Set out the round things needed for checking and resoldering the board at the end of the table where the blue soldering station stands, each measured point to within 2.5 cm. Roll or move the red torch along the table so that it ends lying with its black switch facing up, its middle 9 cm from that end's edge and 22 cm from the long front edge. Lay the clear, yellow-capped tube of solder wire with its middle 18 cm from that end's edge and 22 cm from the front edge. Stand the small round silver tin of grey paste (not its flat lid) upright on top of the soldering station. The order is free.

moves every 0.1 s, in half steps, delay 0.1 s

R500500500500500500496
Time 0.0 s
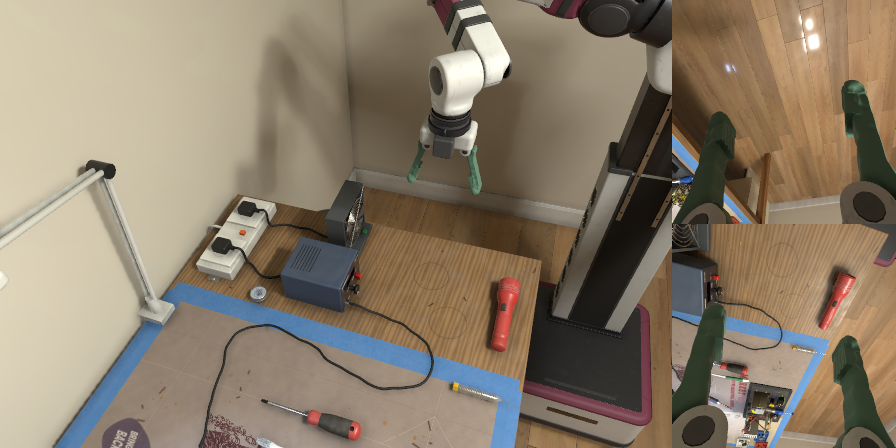C546 R535663425500600500593500464100e539584483 L660677308500600500593500464100e680638364

R510516500498500502500
R525540494493500503500
R536556489489500504500
R542564488487500506500
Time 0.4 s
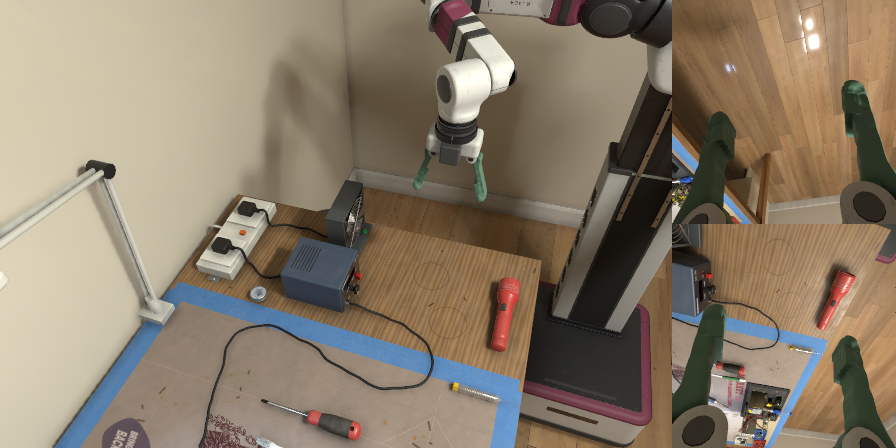C546 R539669424499600497593500464100e539598487 L661677308500600500593500464100e680638364

R544568489487500506488
R547570487487500506500
R549568485487500506500
R551570486487500506495
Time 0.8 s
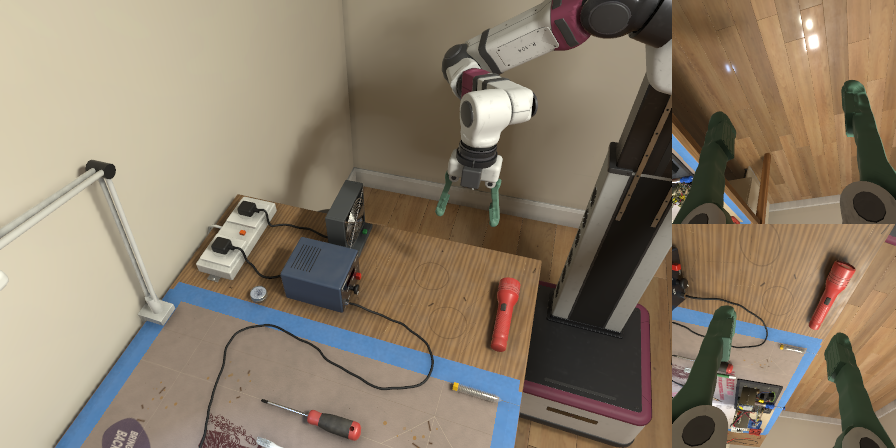C546 R549684422495599486593499464085e554641489 L660677308500600500593500464100e680638364

R552578488487500506500
R554582490487500508494
R556584488487500508500
R554582488487500508494
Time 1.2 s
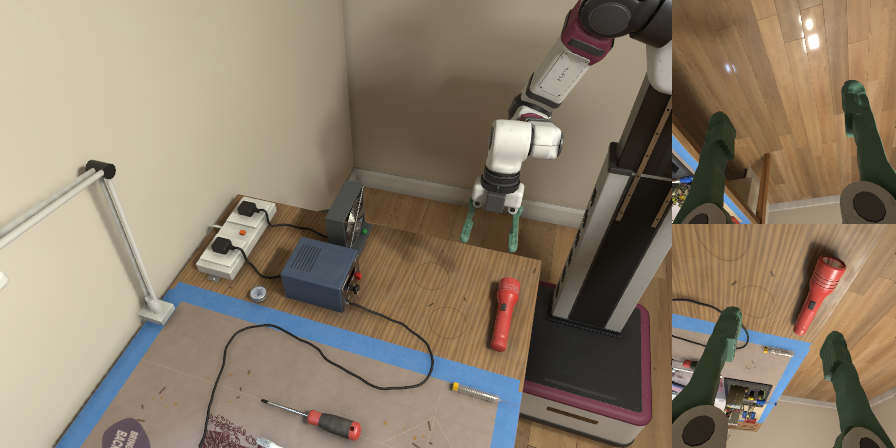C546 R561701419492597475593499464075e590667483 L660677308500600500593500464100e680638364

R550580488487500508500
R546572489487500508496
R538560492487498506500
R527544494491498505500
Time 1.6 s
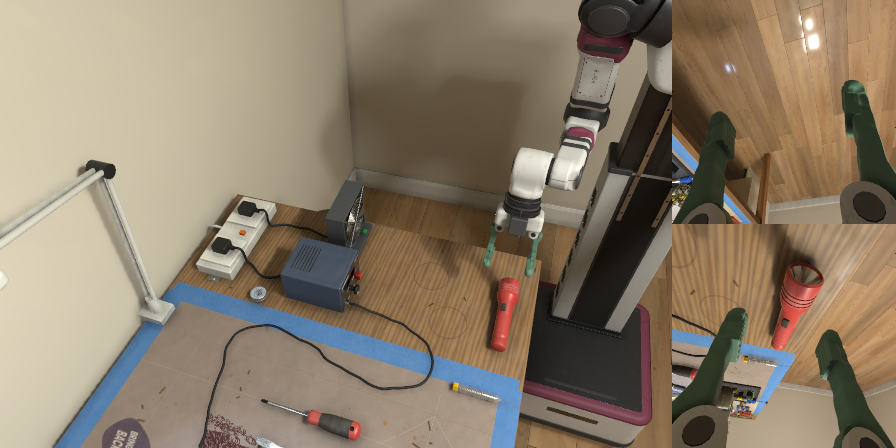C546 R572718416487593466593499464067e619669479 L661677308500600500593500464100e680638364

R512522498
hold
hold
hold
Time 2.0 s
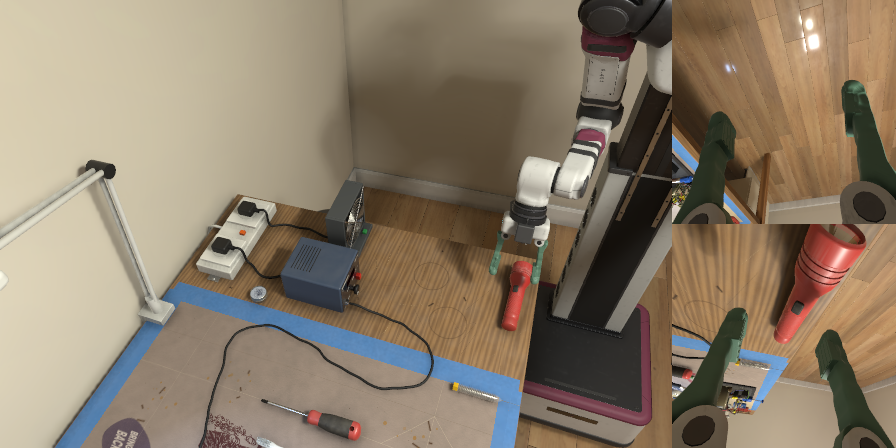C546 R574722416486592464593500464067e625668478 L660677308500600500593500464100e680638364

hold
R515506521495504491497
R530514539493506483495
R536524544491506482500
R532536539492506485500
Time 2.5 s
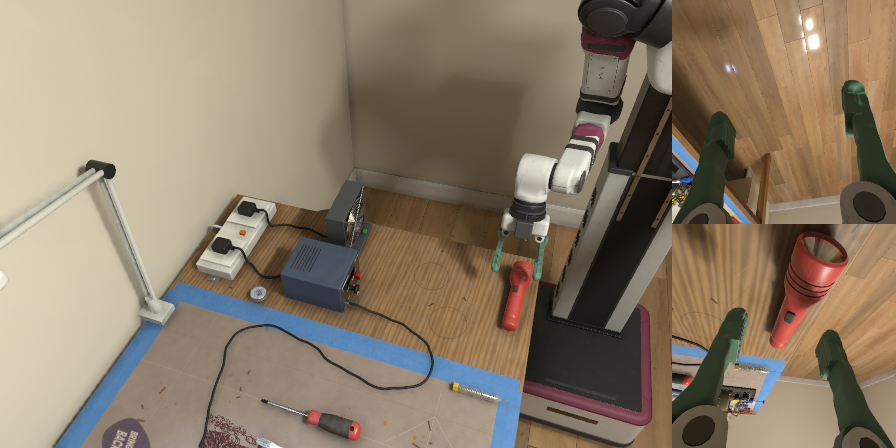C546 R578723420491592462592493462067e626666483 L660678308500600500593500464100e680638364

R523544524496502489500
R513546506
R507538497
R505528497
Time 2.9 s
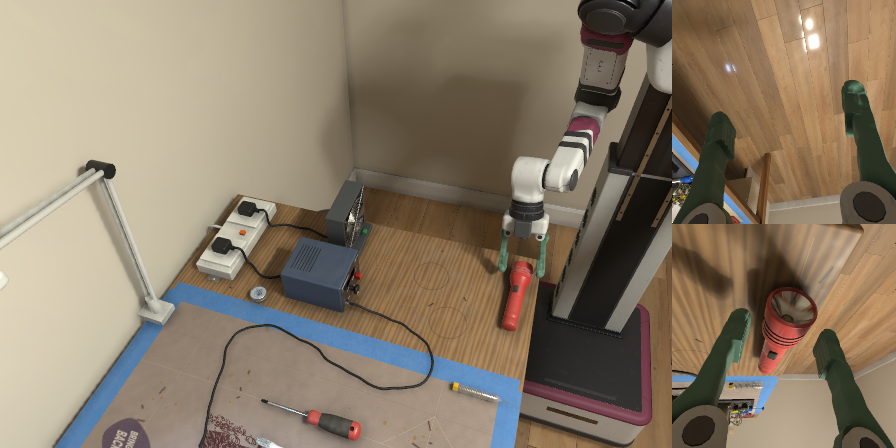C546 R583733425498591458591484461062e627664488 L660677308500600500593500464100e680638364

R502514500
hold
hold
R500500500500502500460
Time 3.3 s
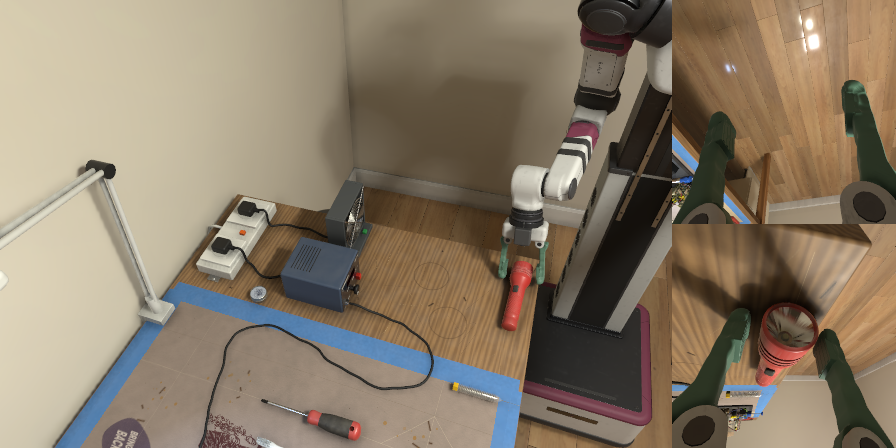C546 R583736425498591458591484461062e626665488 L661677308500600500593500464100e680638364

R500500500500502500460
R500500500500500500460
hold
hold
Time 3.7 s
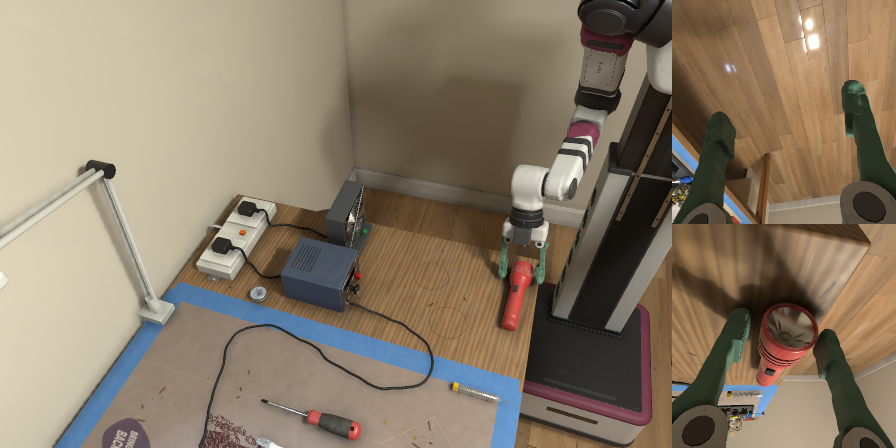C546 R583736425497591458590484460062e626665488 L660677308500600500593500464100e680638364

R500500500500500500460
R500500500500500500460
R500500500500500500460
R500500500500500500490
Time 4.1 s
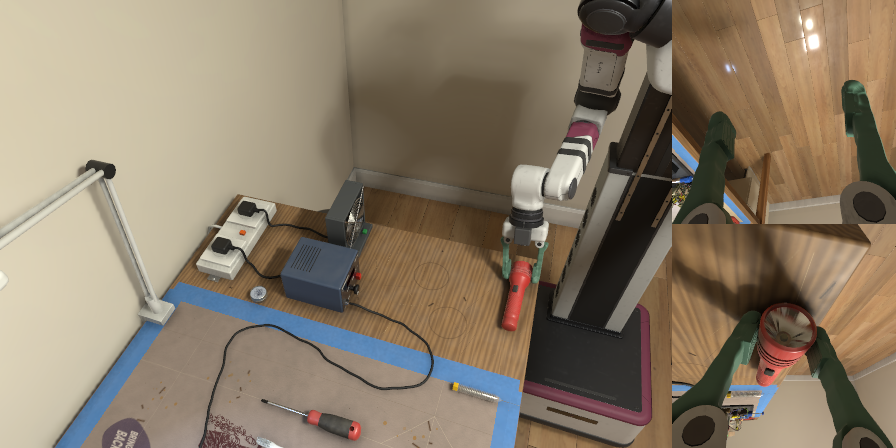C546 R583736425497591458590484460042e626665488 L660677308500600500593500464100e680638364

R500500500500500500490
R500498500500500500490
R494486499
R488474496
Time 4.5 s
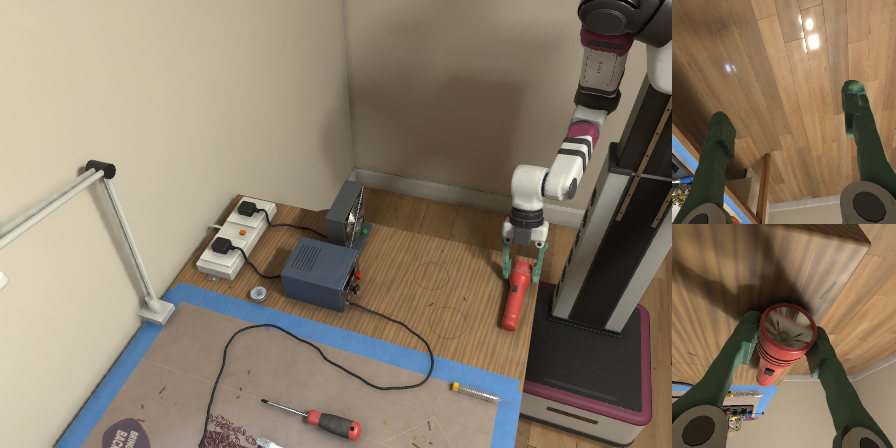C546 R583736425497591458590484460042e626665488 L660677308500600500593500464100e680638364

R484468496
R484468498
R490478498
hold
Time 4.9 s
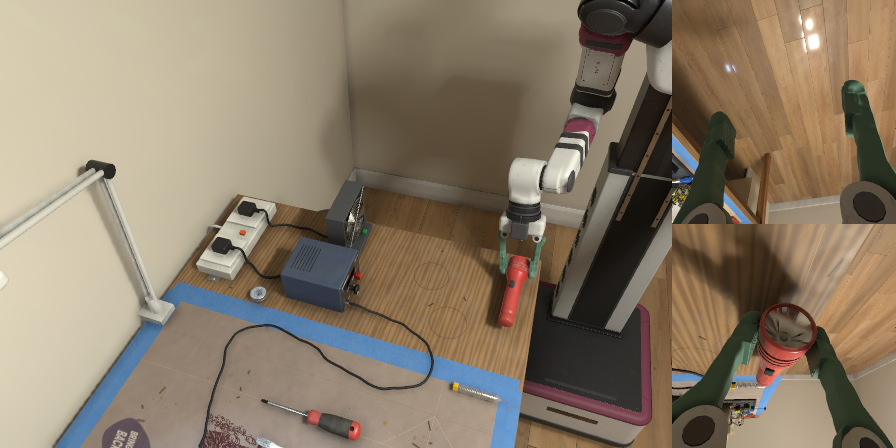C546 R580730424497591459590484460042e624665489 L660677308500600500593500464100e680638364

hold
hold
R483498491499488508500
R464498482500476516500
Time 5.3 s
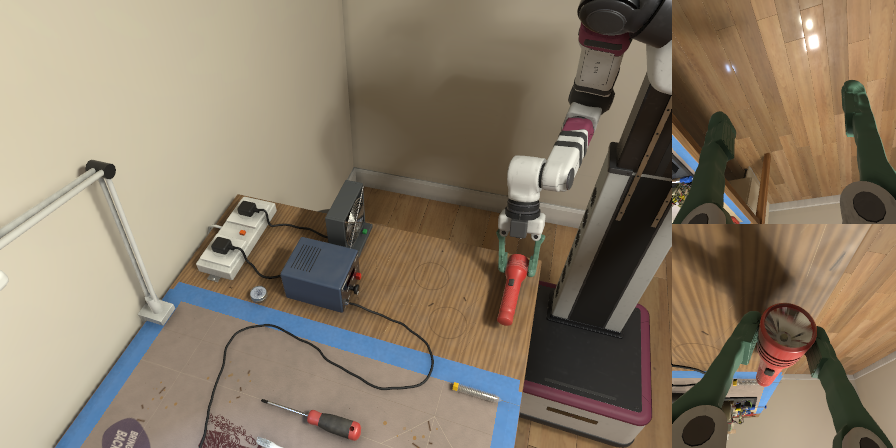C546 R579729424497591458591485461042e624665489 L660677308500600500593500464100e680638364

R455498479501472520500
R453498477501472522500
R451496476500472524500
R451492476502472525500
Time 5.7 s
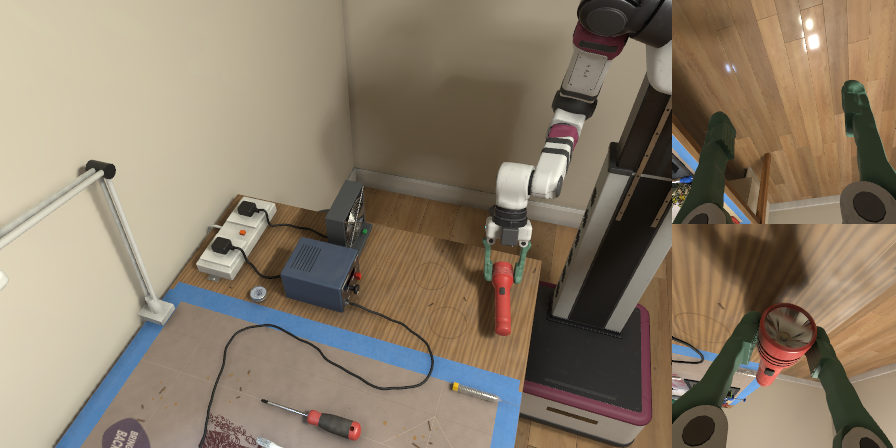C546 R569729419493590458598500482042e615667487 L660677308500600500593500464100e680638364

R451490476502472525500
R447490478502472525500
R445490477504472525500
R445488475504472525500
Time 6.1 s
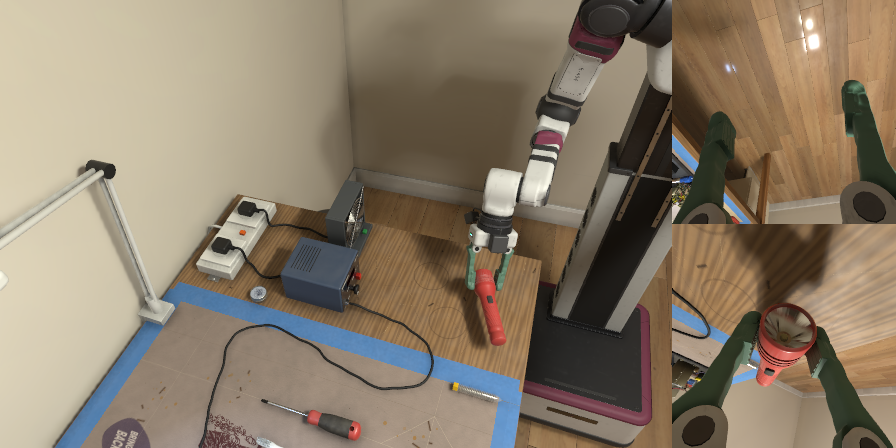C546 R558728413485589457598518504042e606669484 L660677308500600500593500464100e680638364

R443486475504474525500
R441484477506474525500
R441480479506474525500
R439478478506474527500
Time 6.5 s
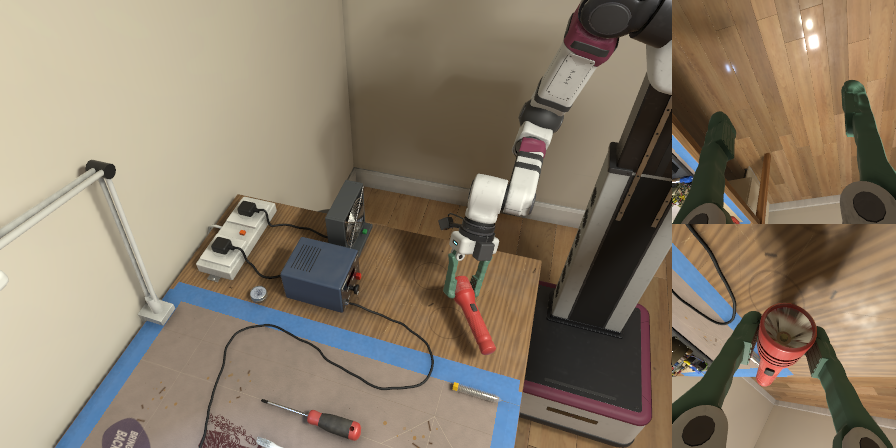C546 R545725408478588458590535526042e596669480 L660677308500600500593500464100e680638364

R437478478506476527500
R437474478508476526500
R435470478510476526500
R432468479510476528500
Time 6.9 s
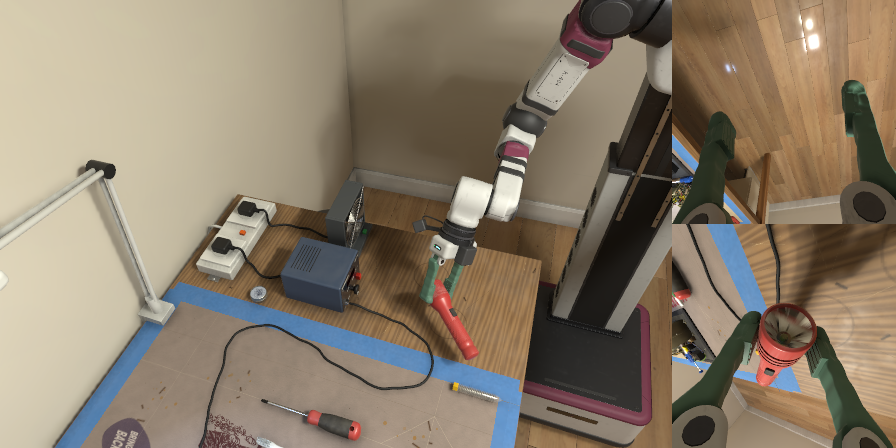C546 R531720403469585458574550545042e586668476 L660677308500600500593500464100e680638364

R432466481510478528500
R430464481510478528500
R428458481512478528500
R425456485514480528500
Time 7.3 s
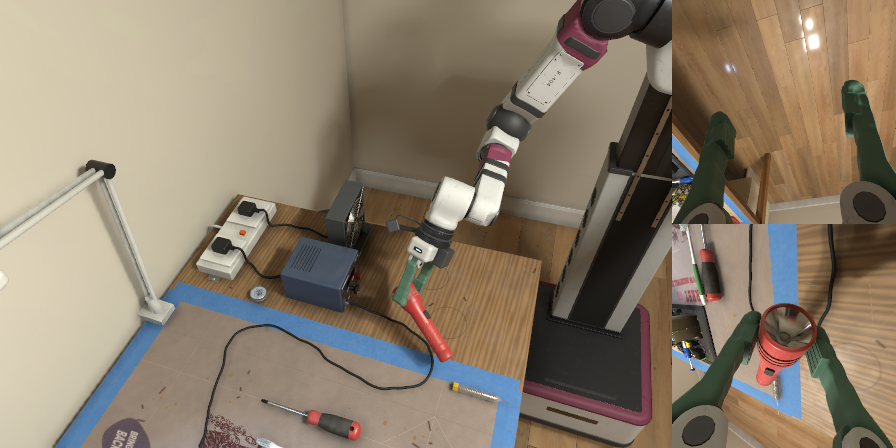C546 R515713398459581458553559561042e576665470 L660677308500600500593500464100e680638364

R425452486514482528500
R425448486514482528500
R423442490516482529500
R422438494516484529500
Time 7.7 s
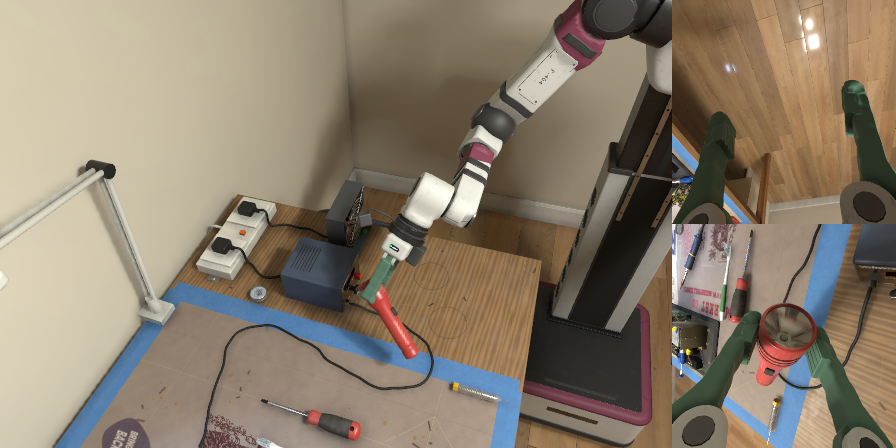C546 R498702394448575460530560574042e566660465 L660677308500600500593500464100e680638364

R422434496516486529500
R421432498518486529500
R421426502520488529500
R420422506520490529500
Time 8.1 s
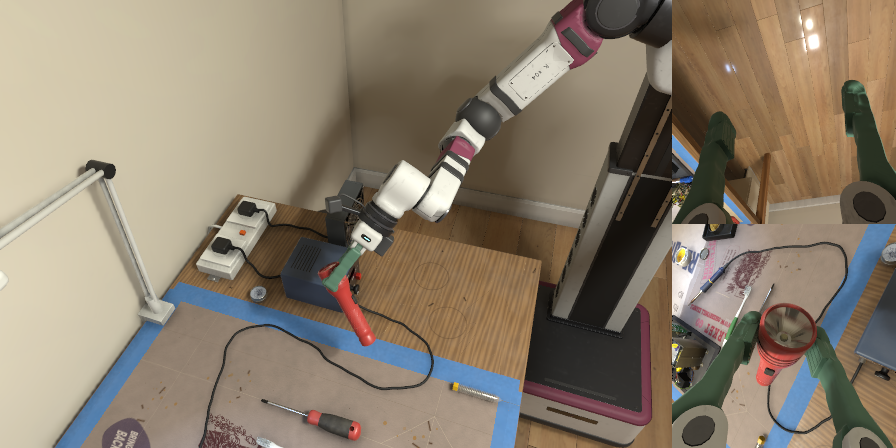C546 R480688393436568464508553584042e557653460 L660677308500600500593500464100e680638364

R424420511520490527500
R427418517520492525500
R430418522520494525500
R432416524521496523500
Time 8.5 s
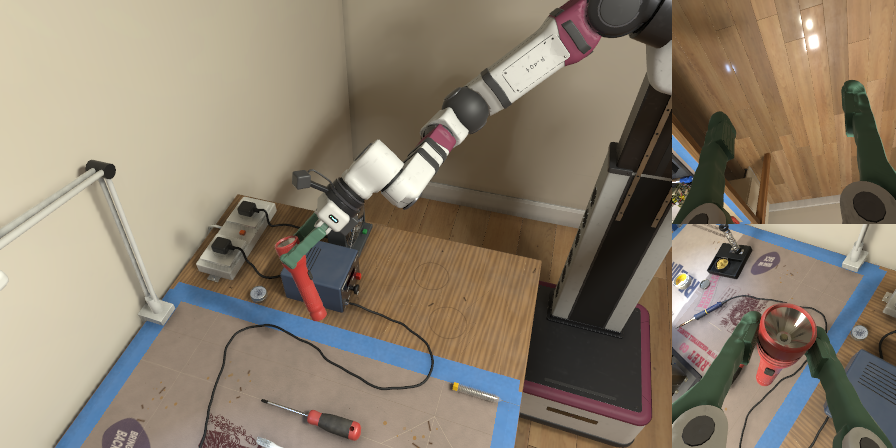C546 R462670396426559469492539592042e549645455 L660677308500600500593500464100e680638364

R435414528521498523500
R438412533521498521500
R441412540521500519500
R445412544521502519500
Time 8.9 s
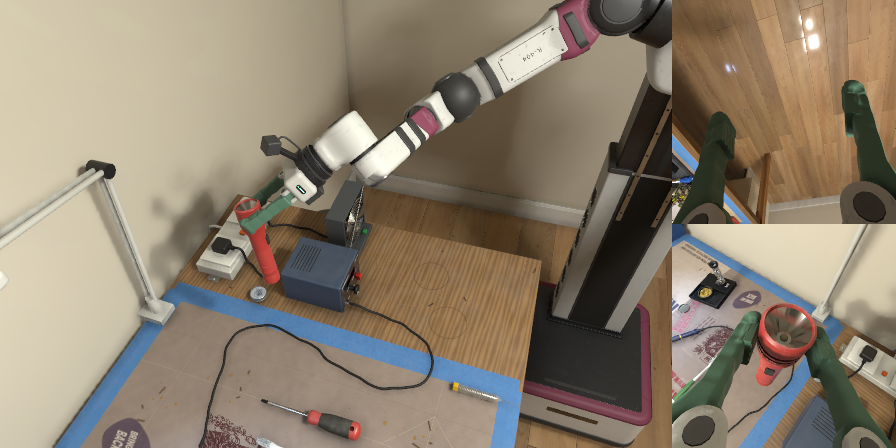C546 R448651402417551476485521597042e543635452 L660677308500600500593500464100e680638364

R450414549521504519500
R453414554520504517500
R457416558520504515500
R463420559520506513500
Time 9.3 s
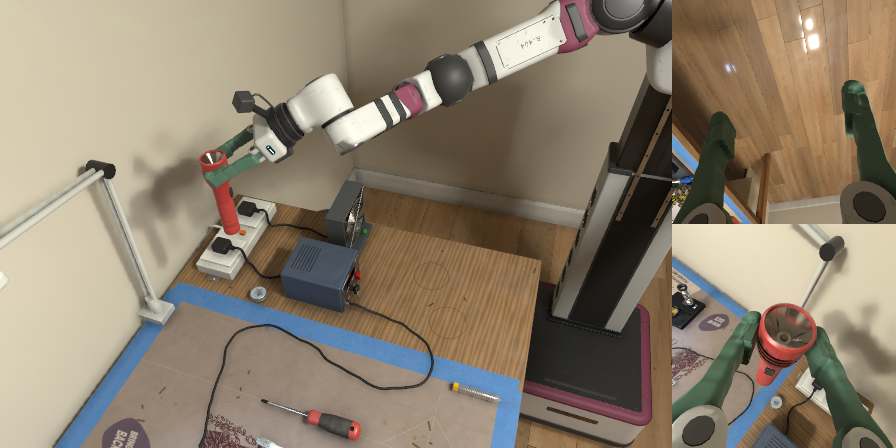C546 R436633413411542485485504599042e538625450 L660677308500600500593500464100e680638364

R469428556517506511500
R478440549513506508500
R489466531509504505500
hold
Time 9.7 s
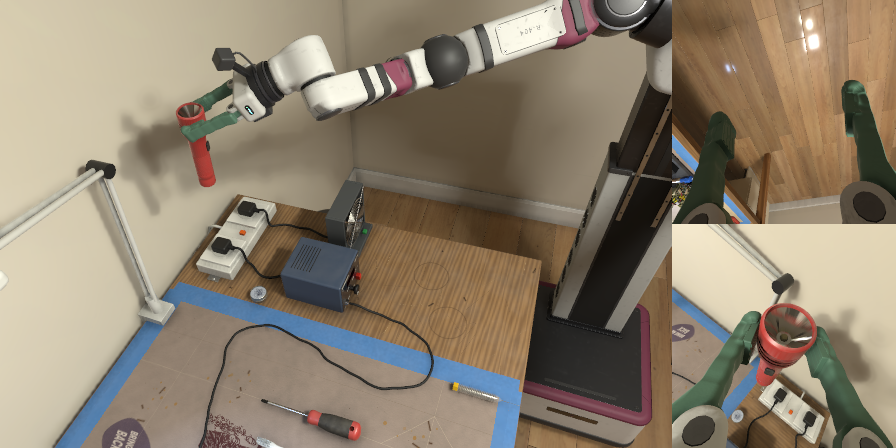C546 R429619425407537494490491599042e535616450 L660677308500600500593500464100e680638364

hold
hold
hold
hold
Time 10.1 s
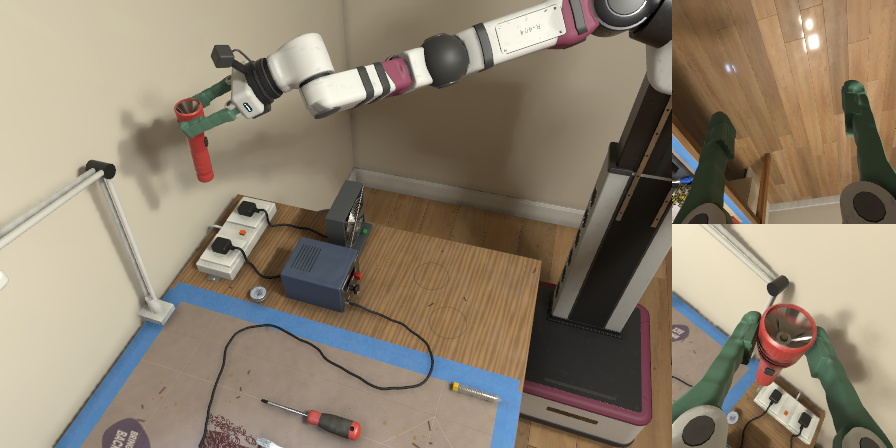C546 R429619425407537494490490599042e535615450 L660677308500600500593500464100e680638364

R504496501
hold
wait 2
R502500498 L502502500
R502504500e500508498 L502508500e500508500
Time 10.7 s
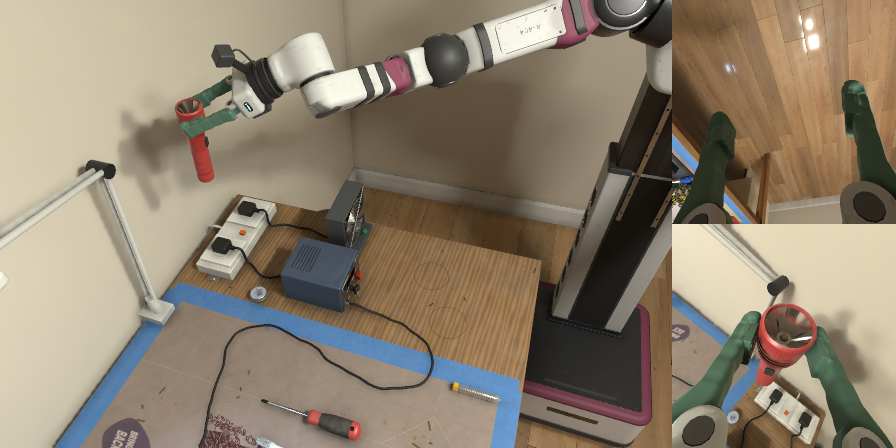C546 R429619425407537494490490599042e535615450 L660677308500600500593500464100e680638364

R502514500e500516500 L502516500e500516500
R502522500e500524500 L502522500e500524500
R502528500e500532500 L500530500e500532500
R502536500e500540500 L500538500e500540500
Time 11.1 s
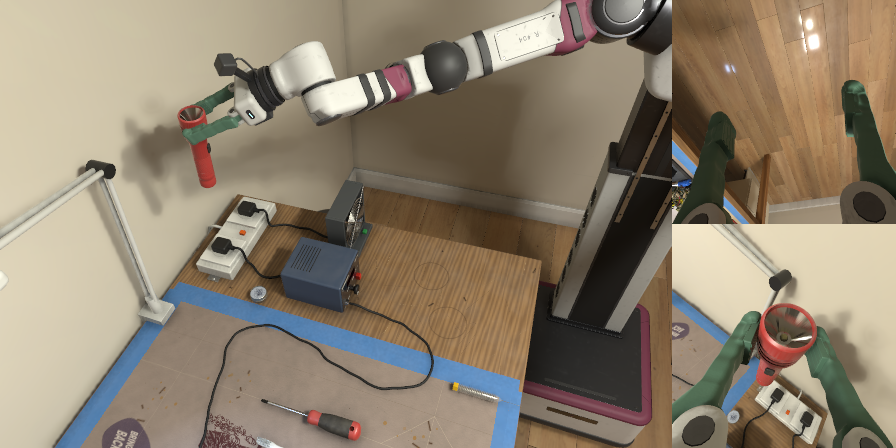C546 R429623425407537494490490599042e535619450 L660682308500600500593500464100e680641364

R500542500e500544500 L500544500e500542500
R500548500e502546500 L502550500e500544502
R502548498e502546500 L502550500e500544502
R502542498e500544500 L502544500e500542500
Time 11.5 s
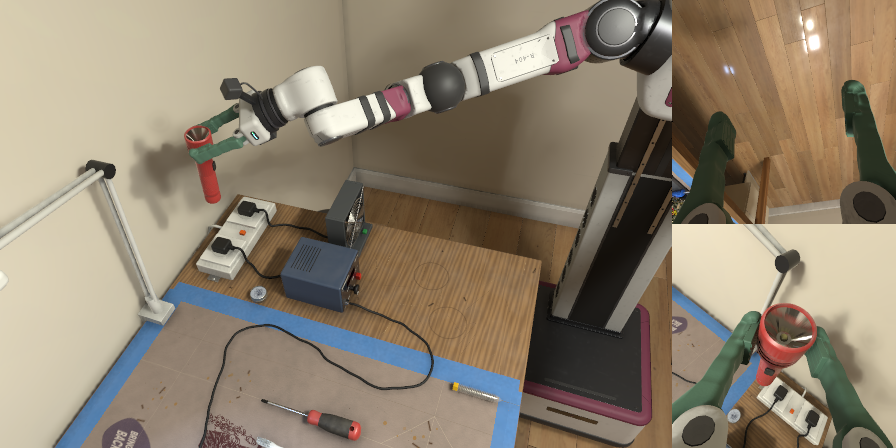C546 R429634425407537494490490599042e535628450 L660692308500600500593500464100e680651364

R502540500e500542500 L500542500e500542500
R502540500e500542502 L502542500e500542500
R502536500e500540502 L502538500e500540500
R502536500e500540500 L502538500e500540500
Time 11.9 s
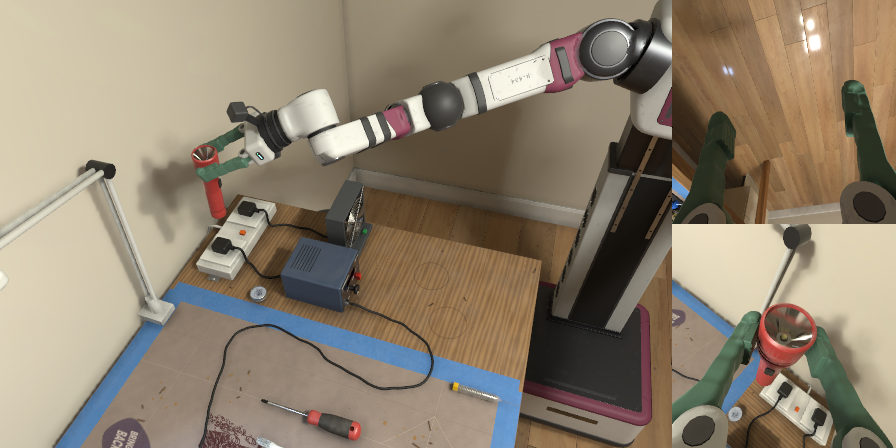C546 R429643425407537494490490599042e536638450 L660702308500600500593500464100e680660364

R502538500e500542500 L500540500e500540500
R502538500e500542500 L500540500e500540500
R502538500e500542500 L500542500e500540500
R502538500e500540500 L502540500e500540500
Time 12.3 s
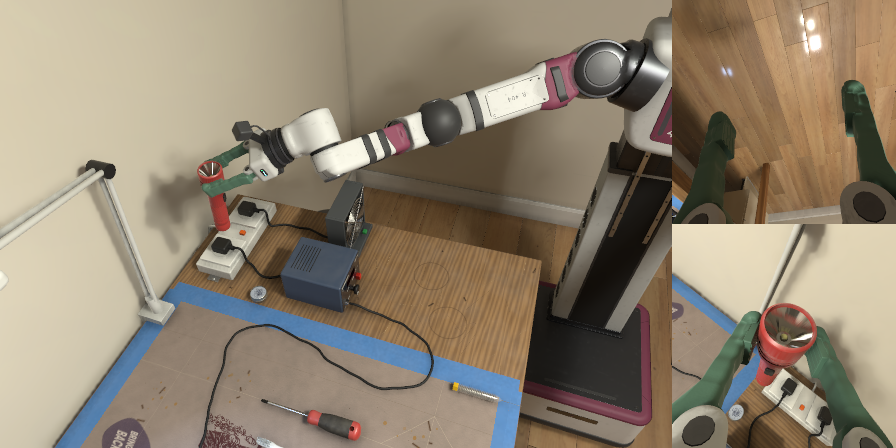C546 R429652425407537494490490599042e536647450 L660711308500600500593500464100e680669364

R502536500e500540500 L502538500e500540500
R502538500e500542500 L502540500e500542500
R502540500e500544500 L502542500e500542500
R502538500e500542500 L502540500e500542500
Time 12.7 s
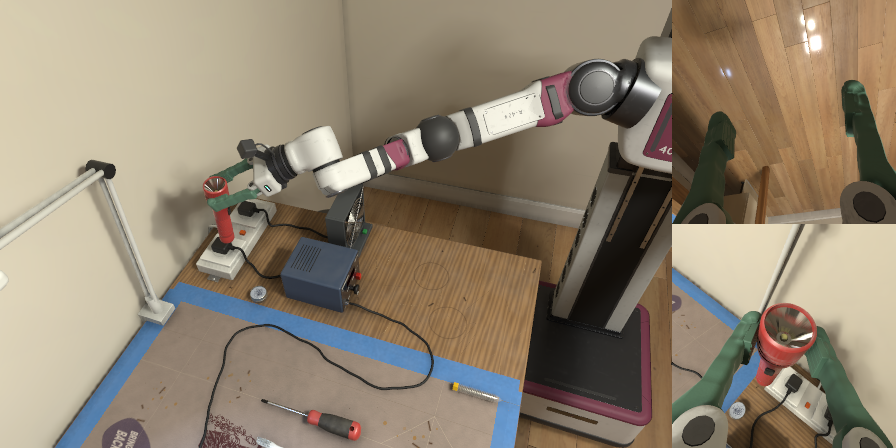C546 R429661425407537494490490599042e536656450 L660720308500600500593500464100e680678364

R502538500e500542500 L502540500e500542500
R502540500e500542500 L500542500e500542500
R502540500e500542500 L500542500e500542500
R502540500e500542500 L500540500e500542500
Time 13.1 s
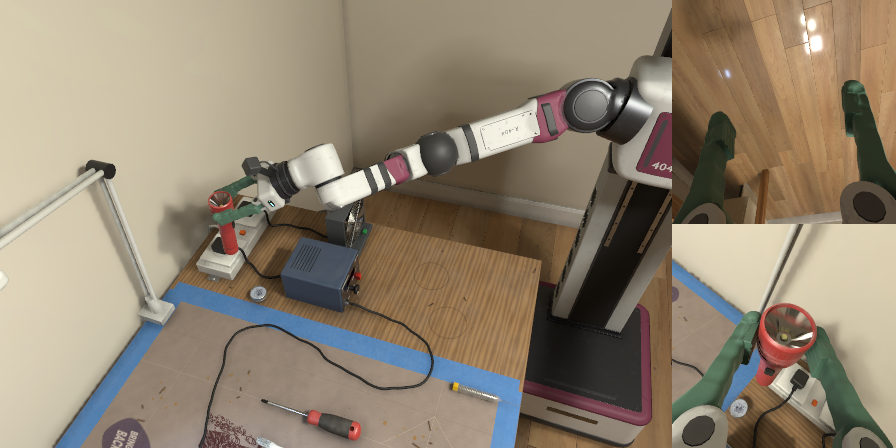C546 R430671425407537494490490599042e536665450 L660729308500600500593500464100e680688364

R500540500e500542500 L502542500e500542500
R500540502e500542500 L502542500e500542500
R502538500e500542500 L502542500e500542500
R502538500e500542500 L502542500e500542500
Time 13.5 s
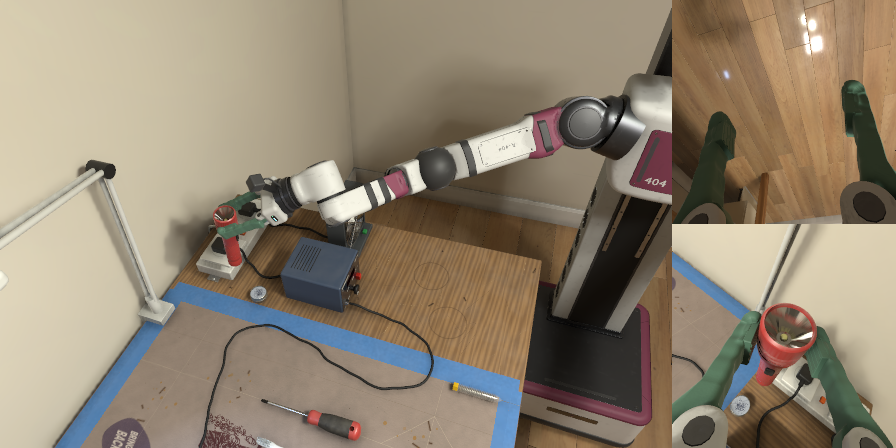C546 R429680425407537494490490599042e536675450 L660739308500600500593500464100e680697364

R502540500e500542500 L500542500e500542500
R502540500e500542500 L500542500e500542500
R502536500e500540500 L500536500e500540500
R502528500e498536500 L502530500e500538498
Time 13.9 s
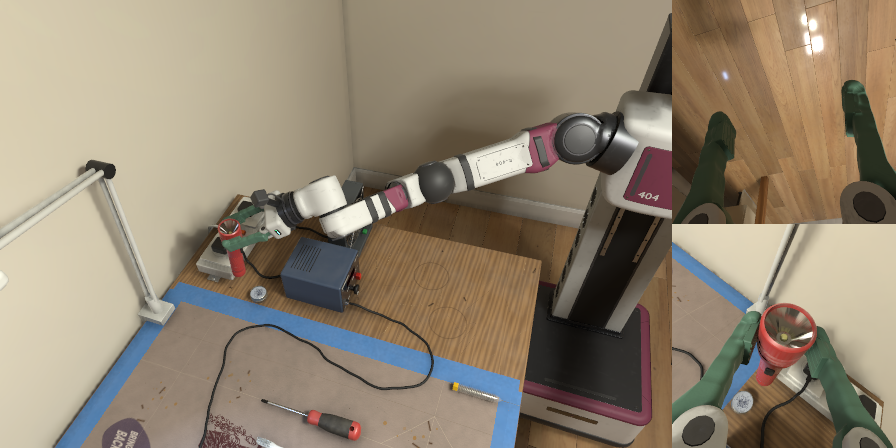C546 R429689425407537494490490599042e536684450 L660748308500600500593500464100e680707364

R502520500e498528498 L502522500e500532498
R502512500e500518498 L502516500e500518498
hold
hold
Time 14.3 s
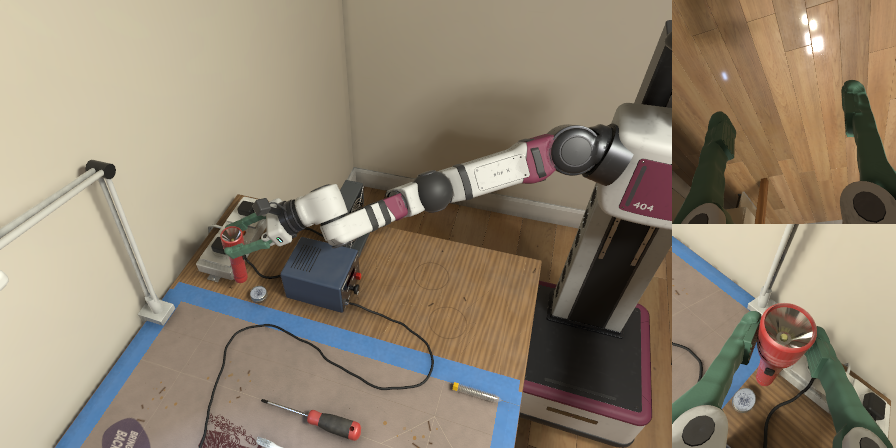C546 R429694425407537494490490599042e535690450 L660752308500600500593500464100e680713364

hold
hold
hold
R500518500
R498534502
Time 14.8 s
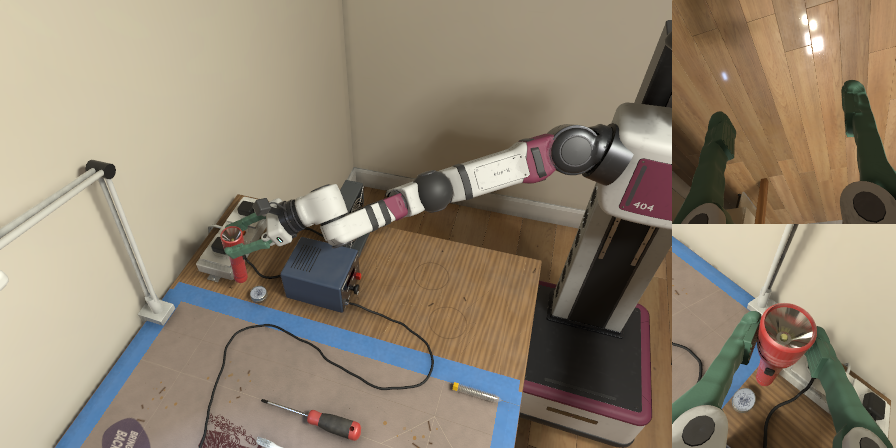C546 R429694425407537494490490599042e535690450 L660752308500600500593500464100e680713364

R498542500
R502538498
R517524493
R531508484
